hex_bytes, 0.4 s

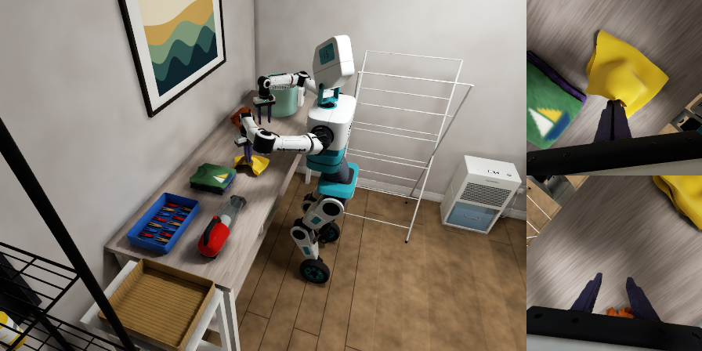R 3 979 1782, 1 100 0, -95 1 -32, 52. L -86 1015 1408, 1 100 1, 88 -1 48, 3. Base. Camera 1111, 0 62 78, 100 0 0

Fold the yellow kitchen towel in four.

8008008008008008009807707A37488087F6615FE9800800800
